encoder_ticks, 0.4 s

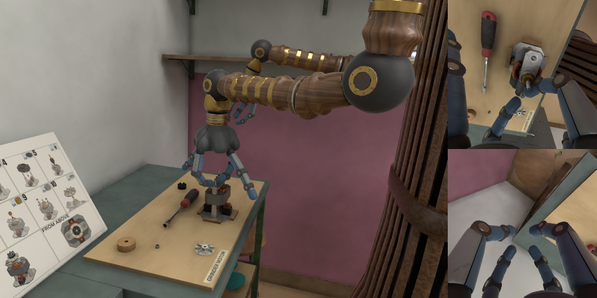R joints -47 -24 51 115 8 -77 -76, 524 -427 247, 39 -16 -91, 23 97 -7, 44, tips 0 -32 179, 32 0 179, 0 31 179, -31 0 179. L joints -16 -1 -17 91 -1 -90 92, 455 -3 121, 0 1 -100, -51 -86 -1, 14, tips 0 17 163, 143 0 161, 0 -17 163, -146 0 157. Torso joints 777. Base. Camera 200 815 471, 26 -93 -27, -96 -29 4
1512,1779,2632,3362,2144,1175,1189,44,0,-32,179,32,0,179,0,31,179,-31,0,179,1864,2035,1858,3084,2041,1024,3100,14,0,17,163,143,0,161,0,-17,163,-146,0,157,777,0,0,2048

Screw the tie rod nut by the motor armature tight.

1512,1778,2632,3362,2144,1175,1189,44,0,-32,179,32,0,179,0,32,179,-31,0,179,1864,2035,1857,3085,2040,1024,3099,8,0,15,162,146,0,158,0,-15,162,-145,0,158,777,0,0,2048
